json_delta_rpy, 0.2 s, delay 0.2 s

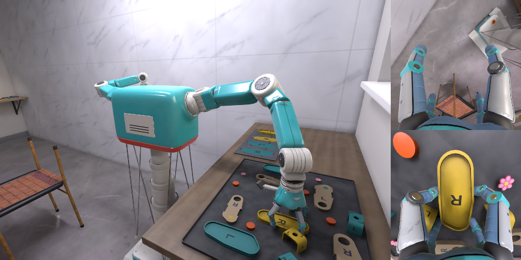R -238 -698 19, -1 0 -100, 68 -73 -1, 79, tips 0 -46 123, 47 0 123, 0 47 123, -48 0 123. L 340 376 187, 0 0 -100, 0 -100 0, 126, tips 0 73 123, 73 0 123, 0 -73 123, -73 0 123. Base. Camera -805 -718 509, 81 48 -33, 49 -87 -5

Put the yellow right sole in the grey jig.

{"right": {"position": {"x": 4.1, "y": 0.7, "z": 15.9}, "grip": 0.51}, "left": {"position": {"x": -0.3, "y": 0.0, "z": 0.1}}}
